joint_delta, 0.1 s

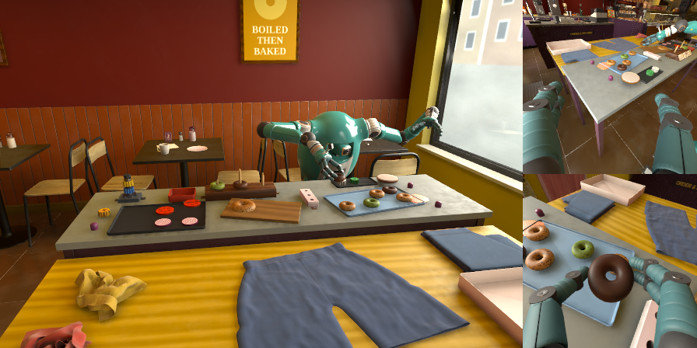R joints 108 84 -74 97 -95 35 -79, 703 -240 990, 73 39 -56, 53 -84 11, 57, tips 0 -37 145, 12 35 146, -12 39 146. L joints -11 60 82 118 -50 75 -120, 341 436 1089, 72 -61 -32, -64 -77 1, 126, tips 0 75 145, 12 -74 147, -12 -74 147. Torso joints 369. Base. Camera 2092 -844 1514, -93 17 -33, 18 98 0

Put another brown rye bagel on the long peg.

R505570480531507491514498t500501500i500501500m500497500 L500499499500499500500500
